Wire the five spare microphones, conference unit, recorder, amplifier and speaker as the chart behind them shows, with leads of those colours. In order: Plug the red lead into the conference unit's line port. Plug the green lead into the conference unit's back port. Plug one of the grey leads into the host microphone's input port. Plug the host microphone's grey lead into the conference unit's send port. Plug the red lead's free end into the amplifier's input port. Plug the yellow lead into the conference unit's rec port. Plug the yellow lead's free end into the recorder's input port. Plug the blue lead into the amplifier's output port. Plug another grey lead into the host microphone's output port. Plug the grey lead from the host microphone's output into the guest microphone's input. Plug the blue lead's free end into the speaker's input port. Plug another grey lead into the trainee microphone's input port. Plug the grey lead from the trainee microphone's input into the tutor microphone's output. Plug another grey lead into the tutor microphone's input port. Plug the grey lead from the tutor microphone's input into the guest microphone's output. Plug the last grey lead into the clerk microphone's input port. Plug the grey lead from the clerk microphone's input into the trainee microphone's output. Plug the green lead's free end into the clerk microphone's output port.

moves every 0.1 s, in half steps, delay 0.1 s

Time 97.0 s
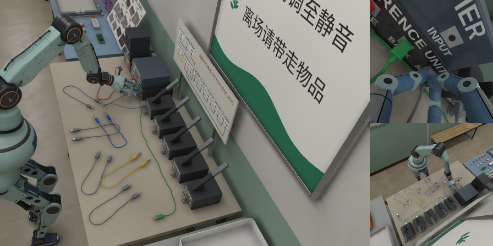C544 R471828648585548521543458420005t500487645i502502640m490512646e398718606

R416482536496450504500i514507505m492501500
R422496546496440504500t500495501i512506504m494500500
R426502550496436504500i508504503m497499500
R430502550494436504500t500498500
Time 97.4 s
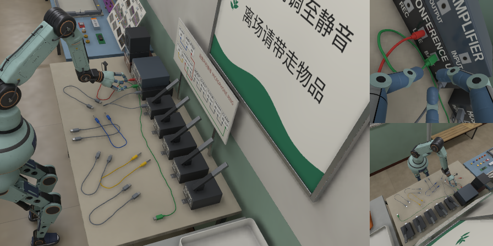C544 R451824657570551550571458444028t500478646i517510645m480513647e394709602

R430502550494436504500t500499500i503502501
R430502550494436504500
R428502552492436504500
R428506556492438502500
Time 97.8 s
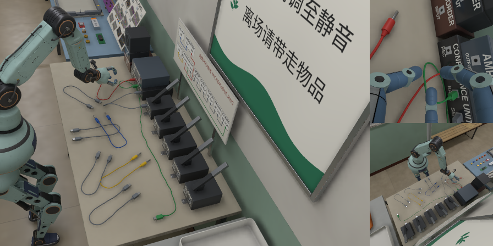C544 R435825669539556573590459484032t500476646i520512646m479512646e395707599

R436520554494450500500
R448534550496462500500
R472536536498478502500
R490530518
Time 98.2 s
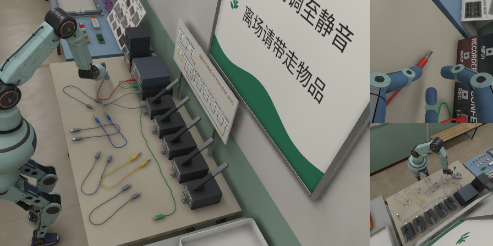C544 R422830680513559580590459515032t500476646i521512646m479512646e396713604

R498516506
hold
hold
hold
